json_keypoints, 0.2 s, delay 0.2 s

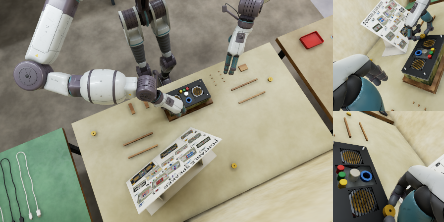R 538 -97 74, 0 -3 -100, 72 70 -2, 9, tips 23 37 133, 27 77 136, 9 55 89. L 446 243 192, 1 1 -100, -81 58 0, 119, tips 21 14 152, 29 -129 154, 6 -130 155. Base. Camera 861 -262 1185, -29 12 -95, 41 91 -1
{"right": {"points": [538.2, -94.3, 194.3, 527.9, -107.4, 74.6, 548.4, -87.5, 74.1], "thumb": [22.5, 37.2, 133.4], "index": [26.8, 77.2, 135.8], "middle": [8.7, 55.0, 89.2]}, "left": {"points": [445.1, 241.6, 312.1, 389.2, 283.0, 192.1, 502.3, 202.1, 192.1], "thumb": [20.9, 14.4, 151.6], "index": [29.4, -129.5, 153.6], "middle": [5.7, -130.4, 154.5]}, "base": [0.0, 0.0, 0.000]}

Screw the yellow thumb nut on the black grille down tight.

{"right": {"points": [537.1, -93.4, 194.6, 524.9, -108.6, 74.9, 549.4, -84.7, 74.3], "thumb": [19.2, 34.5, 132.9], "index": [31.2, 81.4, 135.3], "middle": [8.7, 55.0, 89.3]}, "left": {"points": [445.0, 241.9, 312.3, 389.2, 283.3, 192.3, 502.2, 202.4, 192.3], "thumb": [21.0, 14.8, 151.8], "index": [29.4, -129.6, 153.9], "middle": [5.7, -130.5, 154.5]}, "base": [-0.1, -0.1, 0.000]}
